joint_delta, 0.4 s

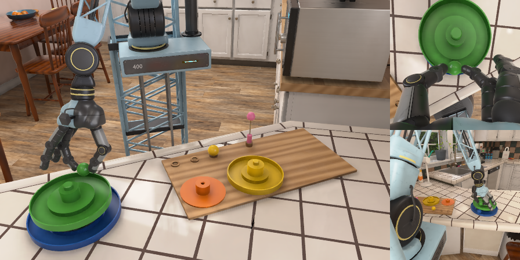R joints 1 32 -25 125 66 12 29, 625 -244 926, 31 -15 -94, -40 -92 2, 29, tips 0 -28 175, 30 95 177, 0 24 177, -30 101 174. Torso joints 528. Camera 1390 -89 1455, -84 17 -51, 21 98 -2

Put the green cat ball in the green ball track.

R555512565500548466443485t500503499i500500500m500495499r500500500
